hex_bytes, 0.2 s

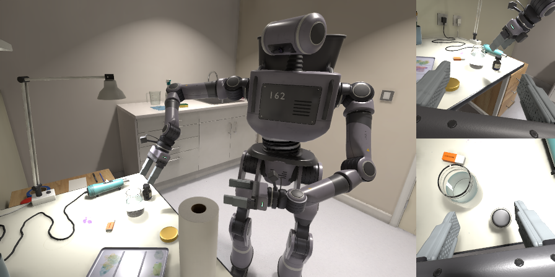R -238 447 785, -45 83 -33, -57 2 82, 77. L 85 407 630, -97 1 26, 26 0 97, 94. Camera 566, 1 33 94, 100 -3 0

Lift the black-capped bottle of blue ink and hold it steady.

7438B97BA7E27E683235B800801801800800800000
